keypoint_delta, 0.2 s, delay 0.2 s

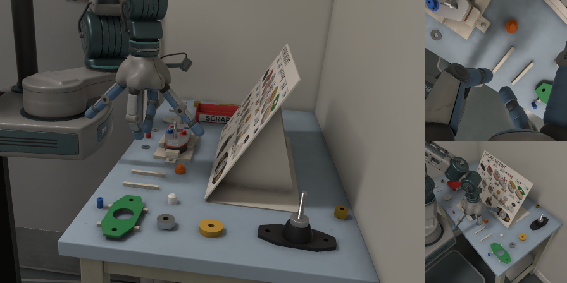R -124 326 863, 0 100 1, -25 1 -97, 21, tips 0 -20 158, 124 0 139, 0 20 158, -124 0 139. Base. Camera 430, 3 37 93, 100 -7 0

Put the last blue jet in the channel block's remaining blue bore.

R468521410497500505504500494t500500500i500500500m500500500r500500500 B500500500
